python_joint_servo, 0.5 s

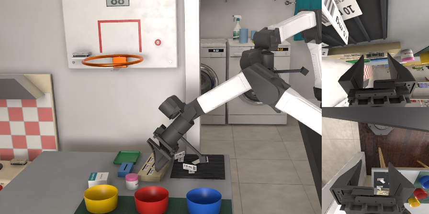R joints 44 19 86 77 89 42, 268 -59 200, -4 -2 -100, -3 100 -2, 75. L joints 17 61 62 16 101 12, 657 143 34, 67 0 -74, 1 100 0, 66. Camera 335 1395 603, 23 -93 -27, -97 -24 -3
right.servo_j([0.762, 0.334, 1.505, 1.342, 1.560, 0.736])
right.gripper.move(0.075)
left.servo_j([0.297, 1.068, 1.073, 0.285, 1.767, 0.214])
left.gripper.move(0.066)

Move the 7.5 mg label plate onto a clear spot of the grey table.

left.servo_j([0.324, 0.874, 1.221, 0.395, 1.684, 0.150])
